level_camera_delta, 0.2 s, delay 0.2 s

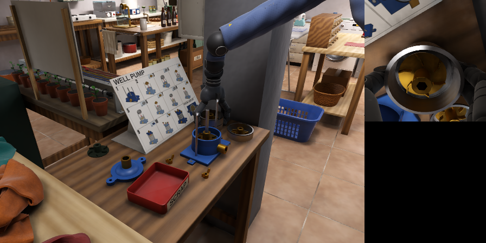R 124 529 1015, 0 100 0, 91 0 42, 103, tips 0 -67 177, 15 58 178, -15 58 178. Base. Camera 554, 0 46 89, 100 1 0

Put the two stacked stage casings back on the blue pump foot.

R499500500500500500481t500536497i500473497m500472497
